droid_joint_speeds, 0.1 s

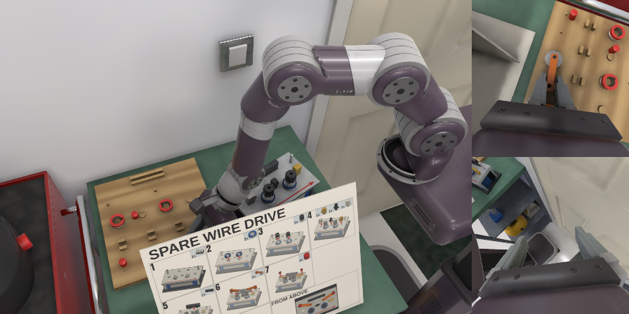R joints 52 -5 51 120 54 49 26, 271 -234 188, 32 59 -74, 82 -56 -9, 94. L joints 71 41 36 96 -148 30 -7, 154 637 39, -8 59 -80, 99 12 -1, 19. Torso joints 819. Base. Camera -293 706 884, 59 -23 -77, -36 -93 0

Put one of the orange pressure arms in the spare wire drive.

[0.00, 0.01, 0.00, -0.01, 0.00, 0.00, 0.00, 0.00, -0.12, -0.46, -0.13, 0.42, 0.41, -0.13, -0.25, 1.00, 0.001, 0.000, 0.000, 0.00]
